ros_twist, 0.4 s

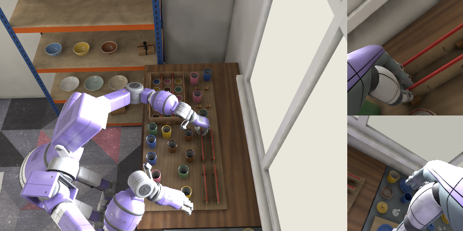R 555 -174 357, 0 0 -100, 100 0 0, 96, tips 15 -12 123, 21 106 124, 4 106 125, -13 107 122. L 623 332 57, 0 0 -100, -99 -17 0, 2, tips 15 -39 125, 24 -55 126, 7 -56 126, -10 -40 66. Base. Camera 632 -547 1506, -10 55 -83, 99 15 -2

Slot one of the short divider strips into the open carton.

right_twist: {linear: {x: 0.000, y: 0.000, z: 0.000}, angular: {x: 0.00, y: 0.00, z: 0.00}}
right_gripper: {position: 0.096}
right_thumb: {thumb_x: 0.000, thumb_y: 0.000, thumb_z: 0.000}
right_index: {index_x: 0.000, index_y: 0.000, index_z: 0.000}
right_middle: {middle_x: 0.000, middle_y: 0.000, middle_z: 0.000}
right_ring: {ring_x: 0.000, ring_y: 0.000, ring_z: 0.000}
left_twist: {linear: {x: 0.000, y: 0.000, z: 0.029}, angular: {x: 0.00, y: 0.00, z: 0.00}}
left_gripper: {position: 0.000}
left_thumb: {thumb_x: 0.005, thumb_y: -0.035, thumb_z: -0.015}
left_index: {index_x: -0.004, index_y: 0.013, index_z: -0.008}
left_middle: {middle_x: -0.002, middle_y: 0.013, middle_z: -0.009}
left_ring: {ring_x: 0.000, ring_y: 0.000, ring_z: -0.007}
cmd_vel: {linear: {x: 0.000, y: 0.000}, angular: {z: 0.000}}
